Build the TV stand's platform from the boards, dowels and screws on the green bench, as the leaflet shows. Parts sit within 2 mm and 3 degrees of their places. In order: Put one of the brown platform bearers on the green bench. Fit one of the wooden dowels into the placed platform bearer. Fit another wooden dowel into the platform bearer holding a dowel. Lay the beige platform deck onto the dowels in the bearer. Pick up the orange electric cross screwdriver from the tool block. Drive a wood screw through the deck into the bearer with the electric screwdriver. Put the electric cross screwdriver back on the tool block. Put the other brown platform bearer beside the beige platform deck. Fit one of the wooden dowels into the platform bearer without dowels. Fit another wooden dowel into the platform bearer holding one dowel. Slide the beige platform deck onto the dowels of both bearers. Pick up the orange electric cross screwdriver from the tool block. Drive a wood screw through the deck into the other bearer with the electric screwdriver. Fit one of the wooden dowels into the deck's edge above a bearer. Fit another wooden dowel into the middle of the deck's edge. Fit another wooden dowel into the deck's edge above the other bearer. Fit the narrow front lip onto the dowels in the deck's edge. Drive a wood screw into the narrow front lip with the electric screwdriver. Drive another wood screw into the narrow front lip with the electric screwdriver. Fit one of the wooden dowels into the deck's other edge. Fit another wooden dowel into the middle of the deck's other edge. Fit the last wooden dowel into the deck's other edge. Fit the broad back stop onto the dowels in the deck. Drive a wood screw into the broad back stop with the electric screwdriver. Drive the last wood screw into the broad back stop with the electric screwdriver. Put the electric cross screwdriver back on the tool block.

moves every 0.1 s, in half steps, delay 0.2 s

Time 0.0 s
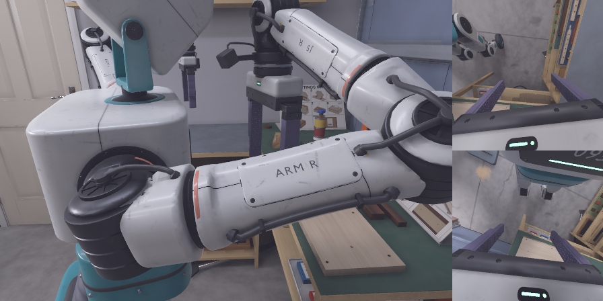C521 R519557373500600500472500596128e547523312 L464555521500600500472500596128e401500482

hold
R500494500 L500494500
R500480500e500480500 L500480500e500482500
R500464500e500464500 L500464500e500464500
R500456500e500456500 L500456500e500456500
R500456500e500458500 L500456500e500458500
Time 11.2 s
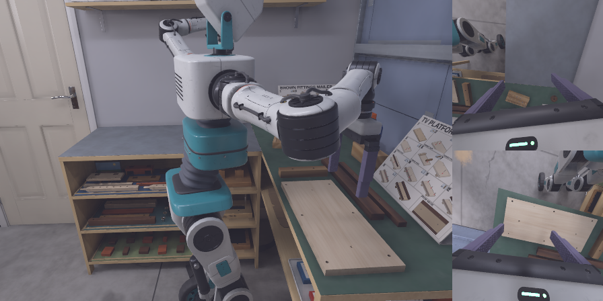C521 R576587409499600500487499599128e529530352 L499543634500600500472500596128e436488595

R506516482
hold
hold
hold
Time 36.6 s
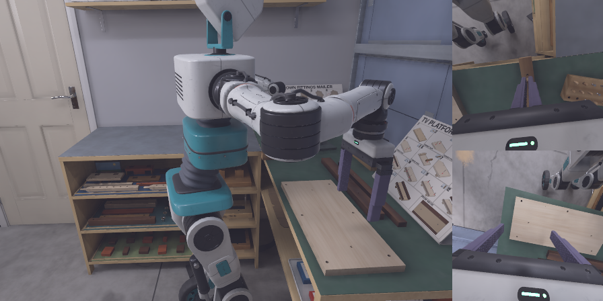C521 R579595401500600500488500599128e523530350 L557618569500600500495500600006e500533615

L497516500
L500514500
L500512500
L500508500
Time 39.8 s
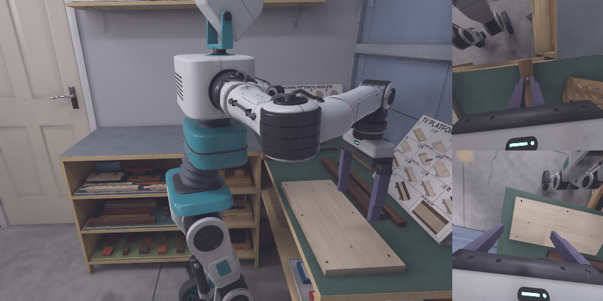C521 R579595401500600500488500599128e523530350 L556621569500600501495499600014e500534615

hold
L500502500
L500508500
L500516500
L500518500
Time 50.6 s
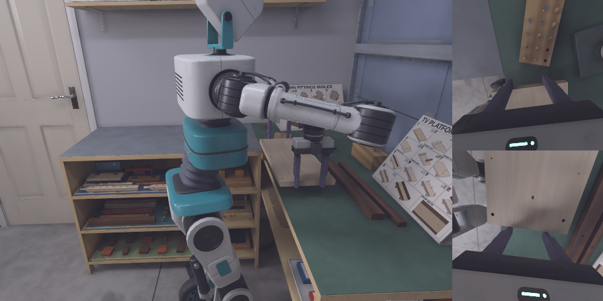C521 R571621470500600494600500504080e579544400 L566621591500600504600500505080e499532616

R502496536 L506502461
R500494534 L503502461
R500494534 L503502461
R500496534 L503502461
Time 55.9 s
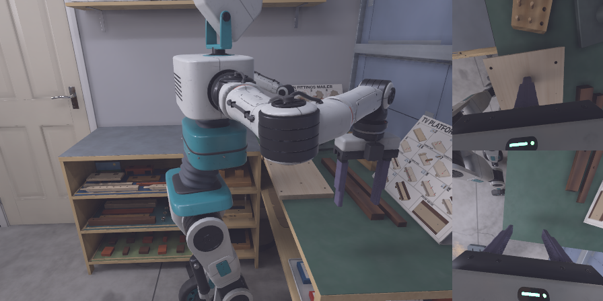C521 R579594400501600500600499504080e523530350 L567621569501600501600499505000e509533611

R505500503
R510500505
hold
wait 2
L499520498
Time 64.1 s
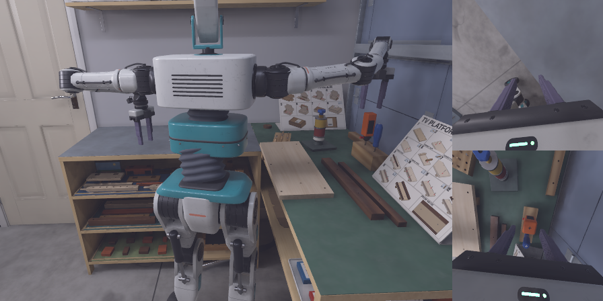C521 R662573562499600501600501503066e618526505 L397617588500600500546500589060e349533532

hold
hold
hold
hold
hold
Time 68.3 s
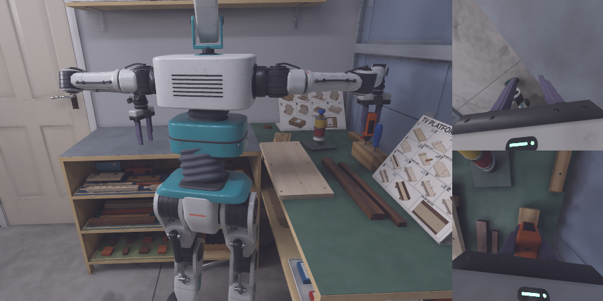C521 R664599562500600500600500502042e619534502 L397617588500600500546500589060e349533532

R498430501
R494432500
R469442503
R437454509
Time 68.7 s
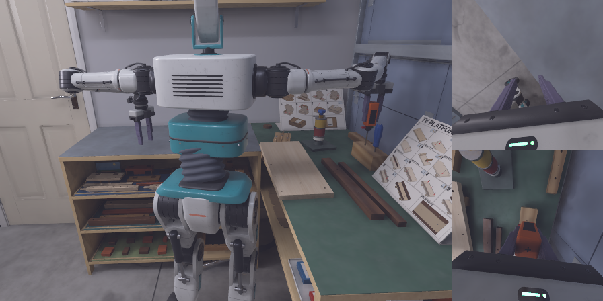C521 R664586563500600501600500502042e619530503 L397617588500600500546500589060e349533532

R412470515
R399484518
R396492523
R396492526
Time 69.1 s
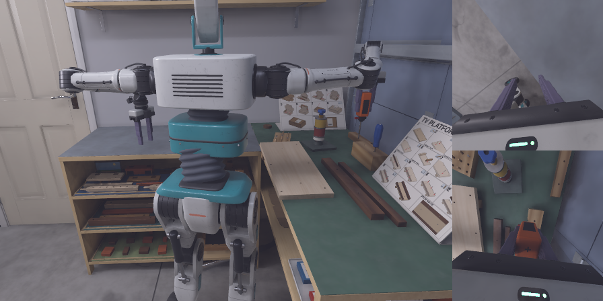C521 R652576564501600501600499502042e619529499 L397617588500600500546500589060e349533532

R397494533e497494515
R401494541
R406496550
R409500557
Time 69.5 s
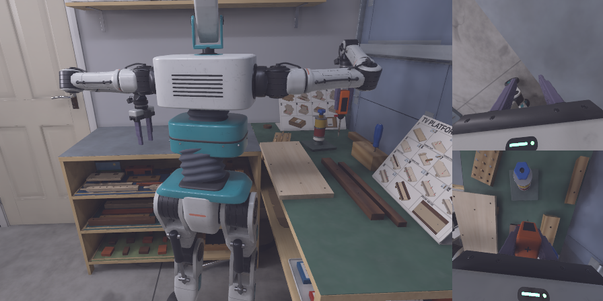C521 R630575570501600501600499502042e619529498 L397617588500600500546500589060e349532532

R414504563
R420508569
R428514575
R433520579
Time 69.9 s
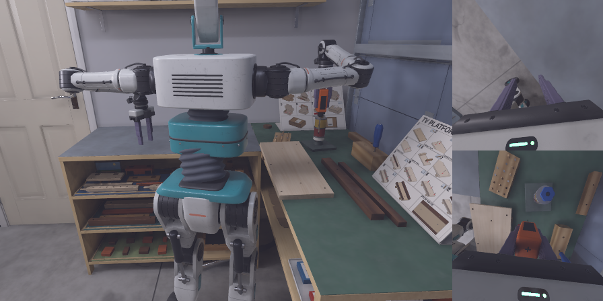C521 R610575582500600500600500502042e617529510 L397617588500600500546500589060e349532532

R439524582
R444526582
R450526580
R459526575
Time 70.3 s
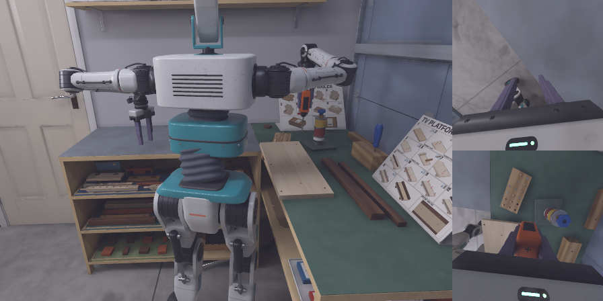C521 R595579599499600500600501502042e610530527 L397617588500600500546500589060e349532532

R470520557
R482512537
R493504517
R498500504
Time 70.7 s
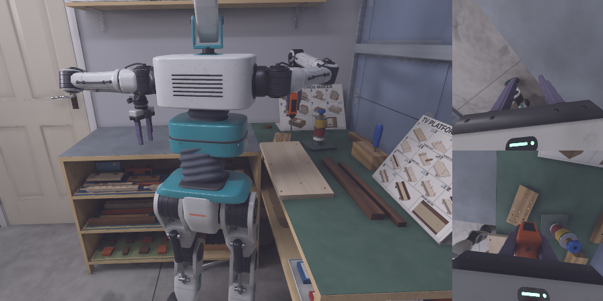C521 R586585614499600500600501502042e599531542 L397617588500600500546500589060e349532532

hold
hold
hold
hold
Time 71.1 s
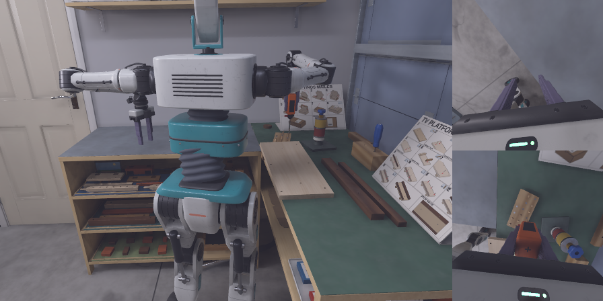C521 R585586617500600501600500502042e598531543 L397617588500600500546500589060e349532532

hold
R495508504
R491520505
R493522504
R496516501
R497510500
R500506500
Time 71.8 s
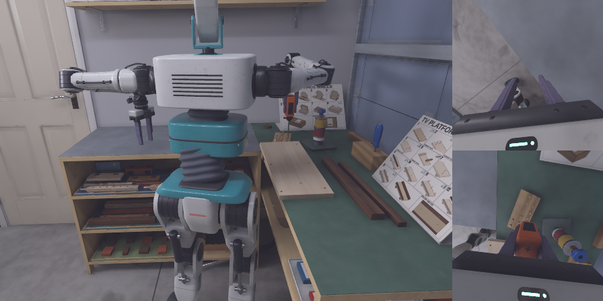C521 R584590617500600500600500502042e597532544 L397617588500600500546500589060e349532532

R500506500
R500508500
hold
R502510499
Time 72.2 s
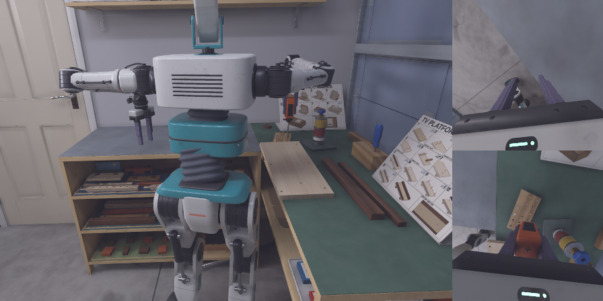C521 R583591618500600501600500502042e597533544 L397617588500600500546500589060e349532532

hold
hold
hold
hold
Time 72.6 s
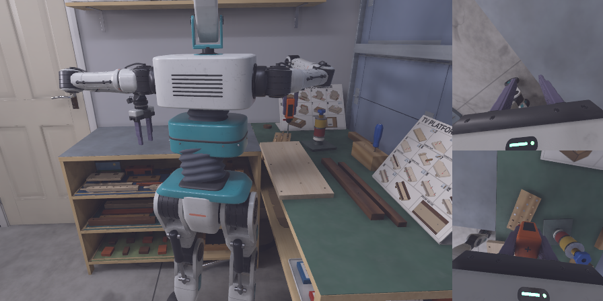C521 R583592618500600501600500502042e597534544 L397617587500600500546500589060e349532532

hold
R500494500
R502482499
R500470500
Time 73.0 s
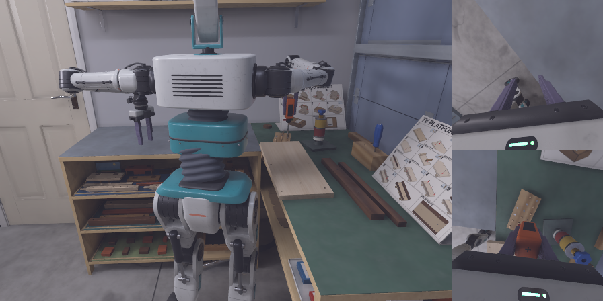C521 R583592618500600501600500502042e597534544 L397617587500600500546500589060e349532532

R498466501
R498466501
R500466500
R499456498
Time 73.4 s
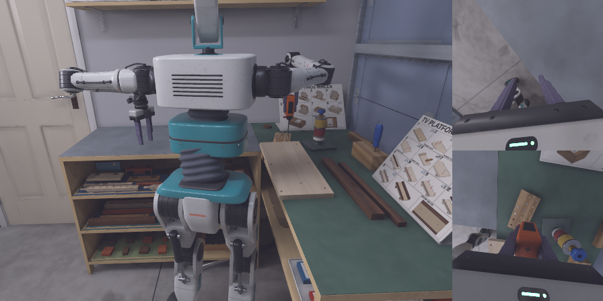C521 R583587617500600501600500502042e597532544 L397617588500600500546500589060e349532532

R497448490
R488454465502500499500e523476475
R481466435503500500500
R477478415504500502500
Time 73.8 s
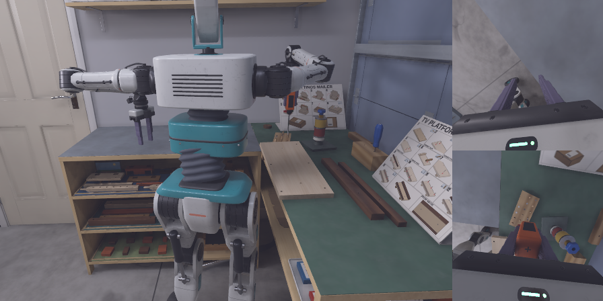C521 R583578617500600501600500502042e597528544 L397617588500600500546500589060e349532532

R473484404504500502500
R471490401503500500500
R469494400501500502500
R472502400501500502500
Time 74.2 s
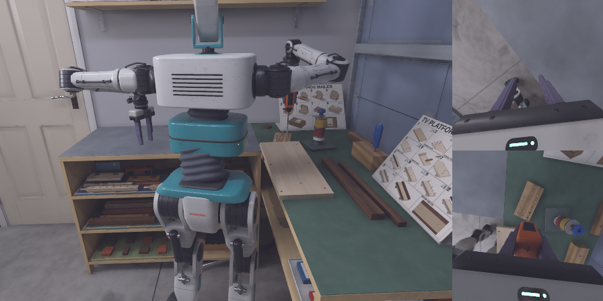C521 R578573600500600505600500502042e607527531 L397617588500600500546500589060e349532532

R473506402503500503500
R473510407503500503500
R474510417503500500500
R479510436
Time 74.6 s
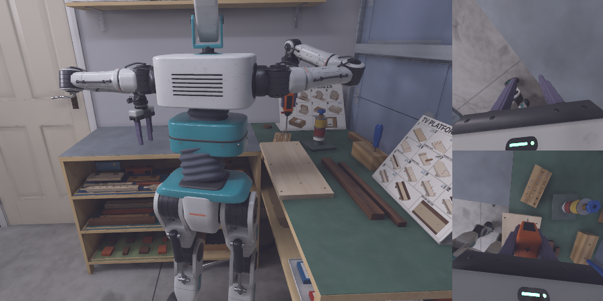C521 R572573579500600508600500502042e615528516 L397617588500600500546500589060e349532532

R488506458
R493502480
R498500494
hold
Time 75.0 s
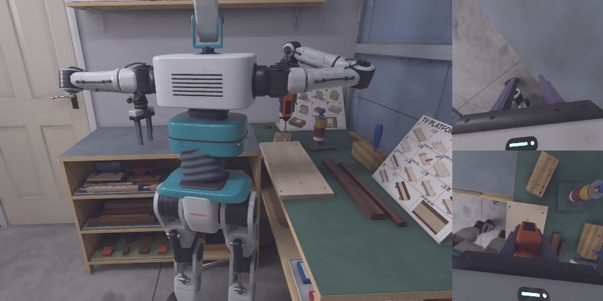C521 R568575565500600510600500502042e618529506 L397617587500600500546500589060e349532532

R500498500501500502500
hold
hold
hold
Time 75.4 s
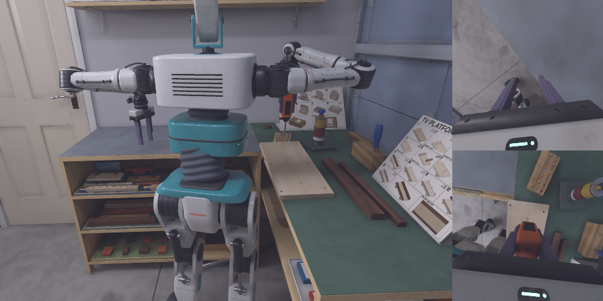C521 R568576564499600509600500502042e618529505 L397617588500600500546500589060e349532532

R496508501
R494518502
R496520501
R498518501
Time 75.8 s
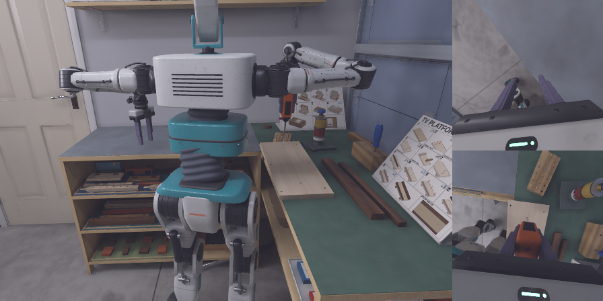C521 R568576564499600510600501502042e618530505 L397617588500600500546500589060e349532532

R498516501
R498518501
R498518501
R500518503
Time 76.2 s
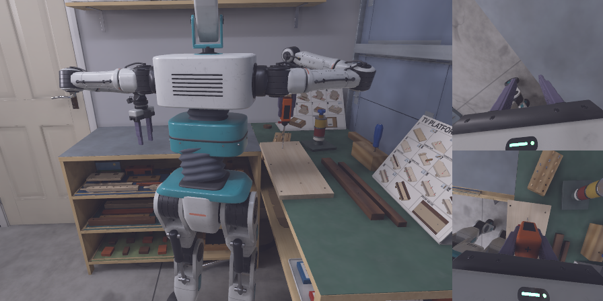C521 R567581564499600510600501502042e618531505 L397617588500600500546500589060e349532532

R500510500
hold
R500498500
hold
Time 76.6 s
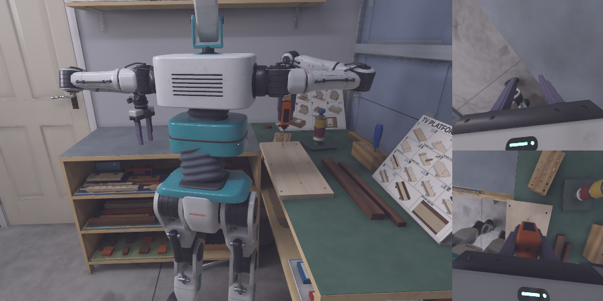C521 R567585565499600510600501502042e618532505 L397617588500600500546500589060e349532532

hold
R500502500
R500506500
R500508500
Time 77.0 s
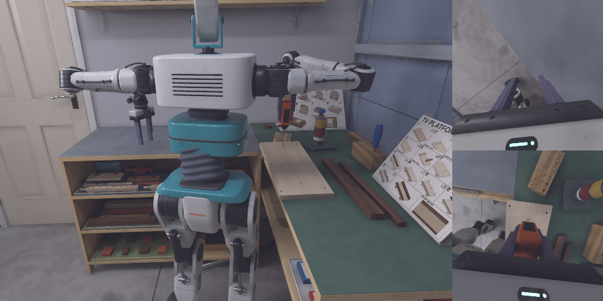C521 R567585565499600510600501502042e618532505 L397617588500600500546500589060e349532532

R500508500
R498510501
R500512503
R500516503
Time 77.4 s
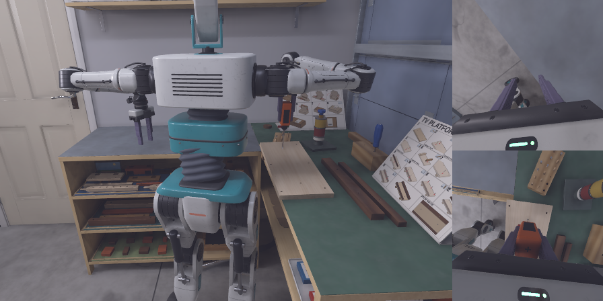C521 R567586565499599510600500503042e618533505 L397617587500600500546500589060e349532532

hold
R500516500
hold
R500516503
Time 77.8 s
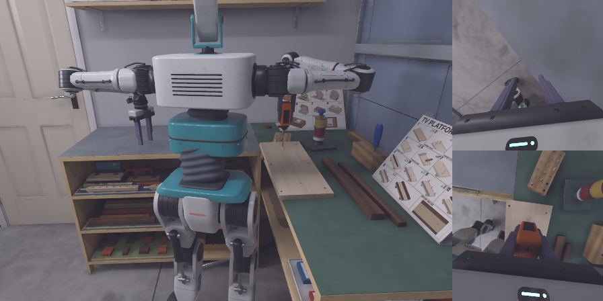C521 R567586565500600510600500503042e618533505 L396617587500600500546500589060e349532532

R500516503
hold
R500516503
hold
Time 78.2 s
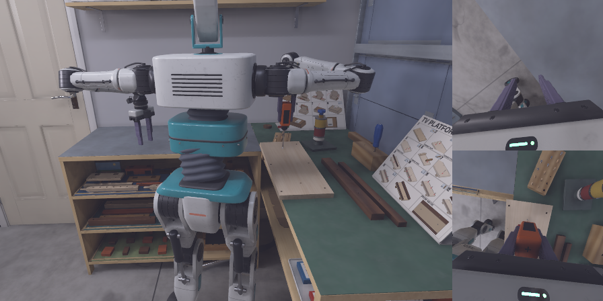C521 R567586565500600509600500503042e618533505 L396617587500600500546500589060e349532532

R500516503
hold
hold
hold
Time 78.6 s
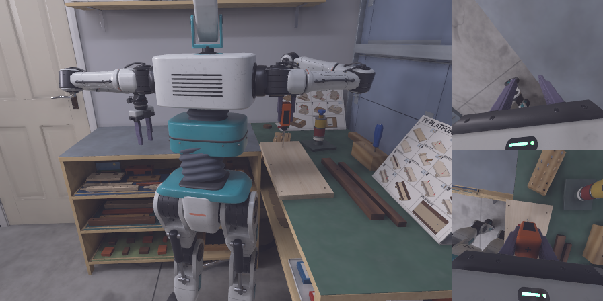C521 R567586565500600509600500503042e618533505 L396617587500600500546500589060e349532532

R500516503
hold
hold
hold
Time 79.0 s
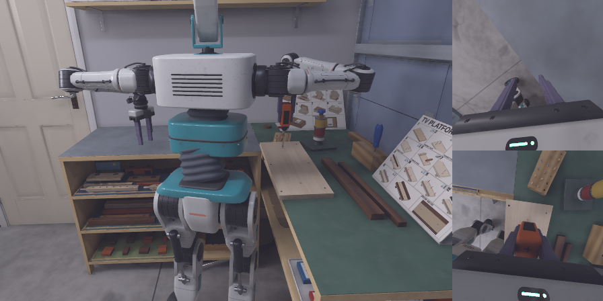C521 R567587565500600509600500503042e618533505 L396617587500600500546500589060e349532532

hold
R498516501
hold
hold
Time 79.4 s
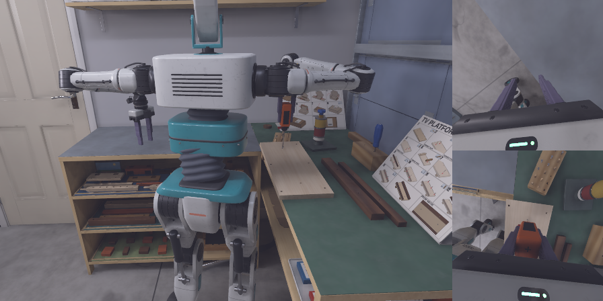C521 R567587565500600509600500503042e618533505 L396617587500600500546500589060e349532532

hold
R500516503
hold
hold
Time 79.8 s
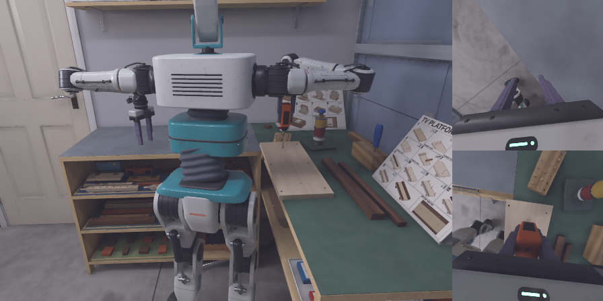C521 R567587565500600510600500503042e618533505 L396617587500600500546500589060e349532532

hold
R500516503
hold
hold
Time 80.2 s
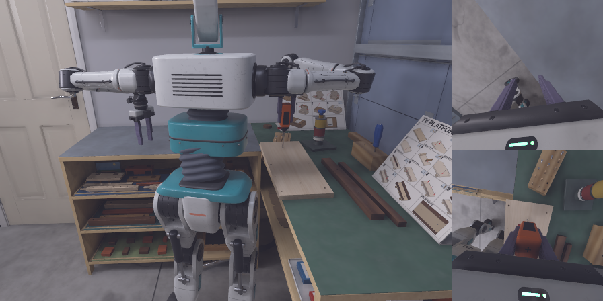C521 R567587565500600509600500503042e618533505 L396617587500600500546500589060e349532532

R500516503
hold
hold
R500516503
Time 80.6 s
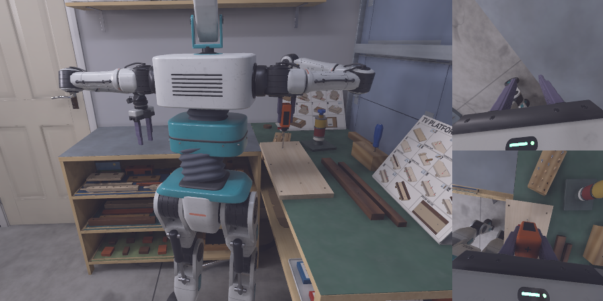C521 R567588565500600509600500503042e618533505 L396617587500600500546500589060e349532532

hold
hold
R500516503
hold
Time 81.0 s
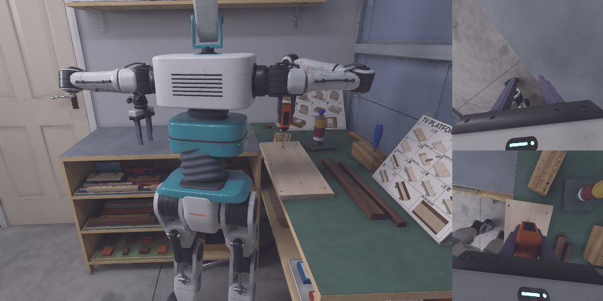C521 R567588565500600509600500503042e618533505 L396617587500600500546500589060e349532532

R500516503
hold
R500518503
hold
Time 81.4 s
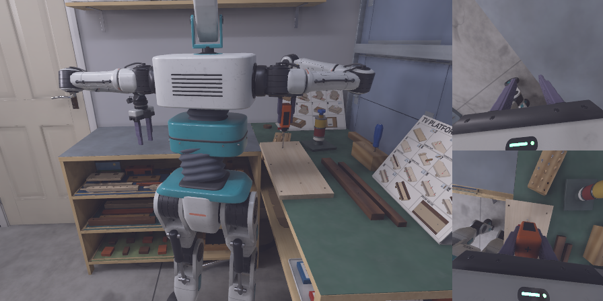C521 R567588565500600509600500504042e618534505 L396617587500600500546500589060e349532532

hold
hold
R500518503
hold
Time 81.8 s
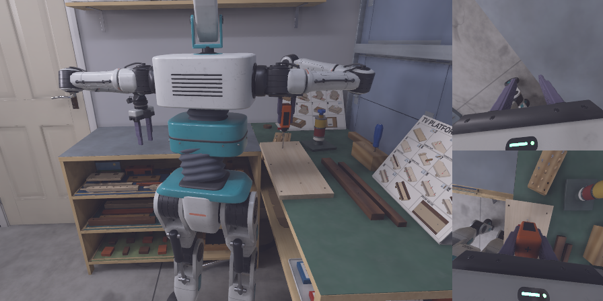C521 R567588565500600509600500504042e618534505 L396617587500600500546500589060e349532532

hold
R500518503
hold
hold
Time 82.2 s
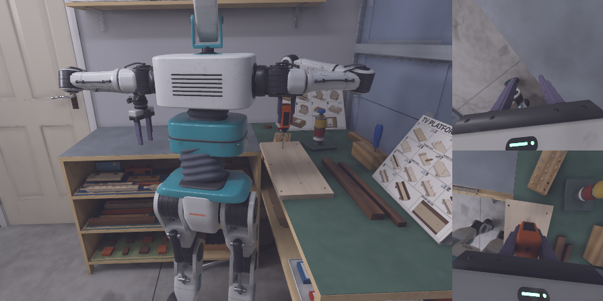C521 R567588565500600509600500504042e618534505 L396617587500600500546500589060e349532532

R500518503
hold
R500518503
hold
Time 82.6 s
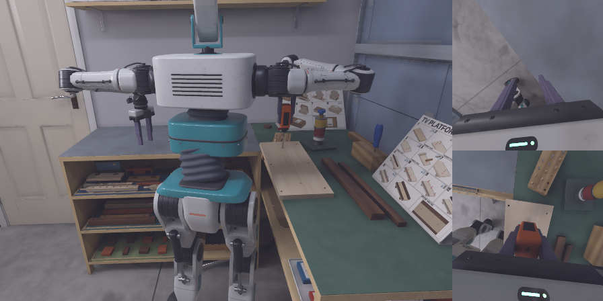C521 R567589565500600509600500504042e618534505 L396617587500600500546500589060e349532532

R500520503
hold
hold
hold
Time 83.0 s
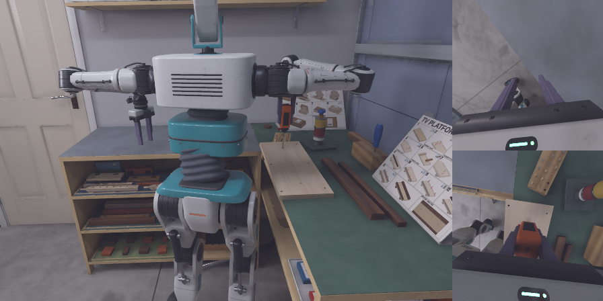C521 R567589565500600509600500504042e618534505 L396617587500600500546500589060e349532532

R500520503
hold
hold
hold
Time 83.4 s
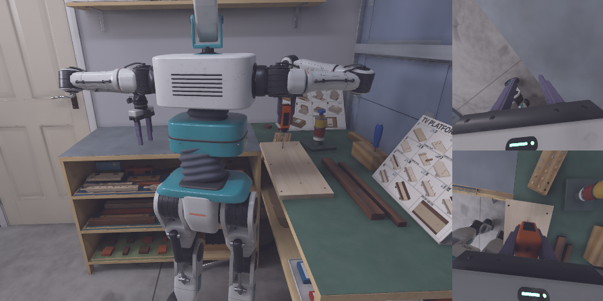C521 R567589565500600509600500504042e618534505 L396617587500600500546500589060e349532532

hold
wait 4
R501506502
R500494500
R502476496e502484496
